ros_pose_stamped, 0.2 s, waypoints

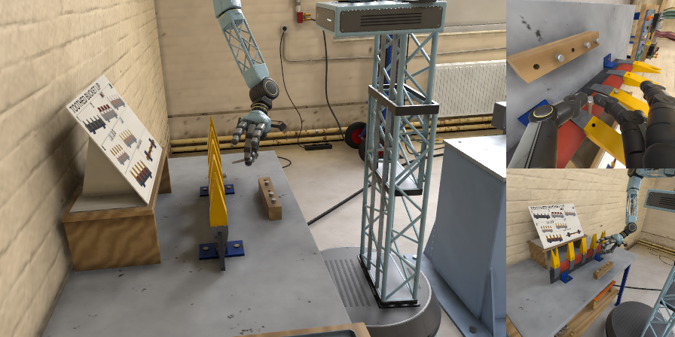R 429 120 143, 24 77 -59, 9 59 80, 7, tips 0 -17 175, 30 94 176, 0 14 178, -30 95 176. Camera 425 1503 660, -1 -93 -37, -100 2 -4
pose: {position: {x: 0.4289, y: 0.1198, z: 0.1434}, orientation: {x: 0.095, y: 0.887, z: 0.443, w: 0.089}}
gripper: {position: 0.0075}
thumb: {thumb_x: 0.0000, thumb_y: -0.0170, thumb_z: 0.1753}
index: {index_x: 0.0303, index_y: 0.0944, index_z: 0.1764}
middle: {middle_x: 0.0000, middle_y: 0.0138, middle_z: 0.1780}
ring: {ring_x: -0.0303, ring_y: 0.0948, ring_z: 0.1759}

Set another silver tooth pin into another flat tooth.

pose: {position: {x: 0.4467, y: 0.1171, z: 0.1459}, orientation: {x: 0.035, y: 0.895, z: 0.415, w: 0.158}}
gripper: {position: 0.0000}
thumb: {thumb_x: 0.0000, thumb_y: -0.0010, thumb_z: 0.1683}
index: {index_x: 0.0303, index_y: 0.0942, index_z: 0.1765}
middle: {middle_x: 0.0000, middle_y: -0.0112, middle_z: 0.1660}
ring: {ring_x: -0.0303, ring_y: 0.0938, ring_z: 0.1769}
